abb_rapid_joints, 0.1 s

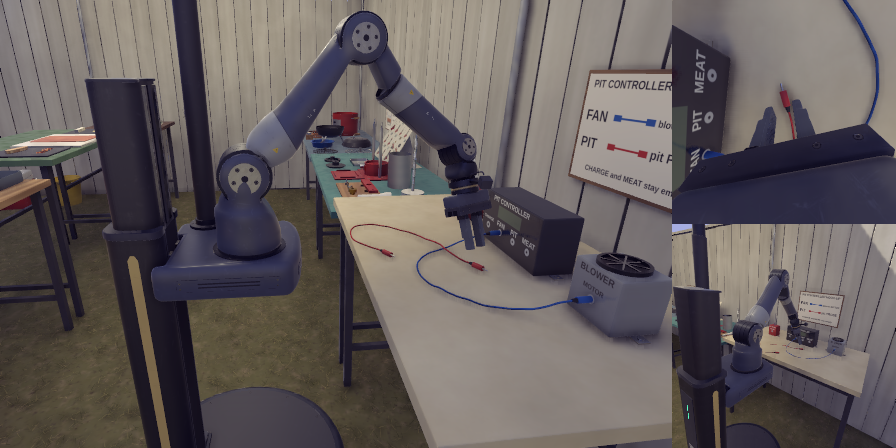R joints -5 48 81 -28 47 87, 588 -29 61, 17 -33 -93, -89 -45 0, 27. Torso joints 519. Base. Camera 156 -885 438, 11 93 -35, 99 -11 1
MoveAbsJ [-5.1,47.5,81.2,-28.4,46.6,87.0], vmax, fine, tool0;
g_MoveTo 26.7;
Set_torso [519.0];
Set_base [0.0,0.0,0.0];

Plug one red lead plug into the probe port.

MoveAbsJ [-4.9,48.3,81.2,-28.7,45.8,87.2], vmax, fine, tool0;
